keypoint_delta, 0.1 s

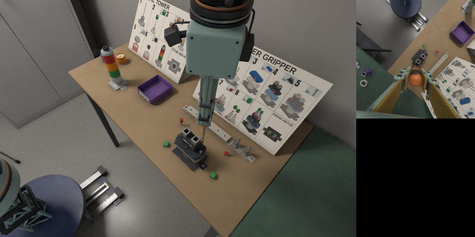R 62 387 307, 1 100 0, 22 0 98, 31. Base. Camera 687, -1 80 60, 100 1 0

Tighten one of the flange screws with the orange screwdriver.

R500504500507500530493500470 B500500500
